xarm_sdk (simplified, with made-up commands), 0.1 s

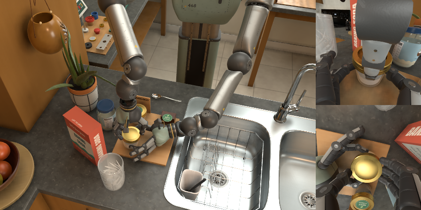R 667 -247 86, 1 -2 -100, 15 -99 3, 65, tips 0 -46 145, 23 33 147, 0 37 146, -23 29 146. L 673 -240 43, 28 -95 -16, -96 -29 1, 52, tips 0 40 144, 23 -78 145, 0 -30 146, -23 -78 145. Base. Camera 1390 -50 1062, -67 -8 -74, -13 99 0
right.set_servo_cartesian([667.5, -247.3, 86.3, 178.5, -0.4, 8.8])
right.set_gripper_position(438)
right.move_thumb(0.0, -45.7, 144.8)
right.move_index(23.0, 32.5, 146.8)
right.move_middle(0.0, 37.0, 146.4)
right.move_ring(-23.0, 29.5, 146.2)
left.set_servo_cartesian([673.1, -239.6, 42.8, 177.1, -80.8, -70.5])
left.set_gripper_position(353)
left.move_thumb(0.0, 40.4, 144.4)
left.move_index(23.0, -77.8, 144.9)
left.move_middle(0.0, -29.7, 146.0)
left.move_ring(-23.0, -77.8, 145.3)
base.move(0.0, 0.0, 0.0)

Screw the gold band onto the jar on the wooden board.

right.set_servo_cartesian([665.8, -246.7, 83.2, 178.6, -0.7, -15.6])
right.set_gripper_position(338)
right.move_thumb(0.0, -22.9, 142.0)
right.move_index(23.0, 21.7, 144.7)
right.move_middle(0.0, 21.5, 143.6)
right.move_ring(-23.0, 21.4, 144.4)
left.set_servo_cartesian([673.1, -239.9, 42.6, 177.1, -80.7, -70.5])
left.set_gripper_position(254)
left.move_thumb(0.0, 8.5, 135.7)
left.move_middle(0.0, 13.8, 125.9)
left.move_ring(-23.0, -77.7, 145.4)
base.move(-0.1, -0.1, 0.0)
